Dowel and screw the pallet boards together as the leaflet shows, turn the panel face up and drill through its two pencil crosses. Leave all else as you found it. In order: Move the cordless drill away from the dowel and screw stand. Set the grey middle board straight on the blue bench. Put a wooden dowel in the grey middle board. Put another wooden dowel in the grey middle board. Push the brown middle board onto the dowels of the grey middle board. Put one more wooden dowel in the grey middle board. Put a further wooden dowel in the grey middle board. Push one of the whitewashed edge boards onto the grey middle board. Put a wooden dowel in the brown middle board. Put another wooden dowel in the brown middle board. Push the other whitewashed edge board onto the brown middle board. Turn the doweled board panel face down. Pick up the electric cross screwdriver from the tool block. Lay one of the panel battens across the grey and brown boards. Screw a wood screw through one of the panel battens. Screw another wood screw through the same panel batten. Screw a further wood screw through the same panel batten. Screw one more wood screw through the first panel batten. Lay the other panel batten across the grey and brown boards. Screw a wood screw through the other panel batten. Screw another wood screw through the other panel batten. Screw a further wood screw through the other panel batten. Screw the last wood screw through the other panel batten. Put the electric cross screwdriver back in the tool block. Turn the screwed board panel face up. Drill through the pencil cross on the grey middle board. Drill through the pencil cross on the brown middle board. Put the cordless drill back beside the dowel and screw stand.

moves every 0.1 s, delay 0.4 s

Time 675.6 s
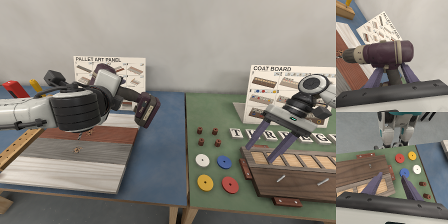C540 R580606318460587471416477548070e624546264 L454560356491540591544420539059e386534282 E500540

hold
hold
hold
hold
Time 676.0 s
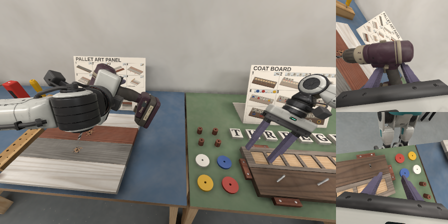C540 R580606318460587471416477548070e624546264 L454560356491540591544420539059e386534282 E500540

hold
hold
hold
hold
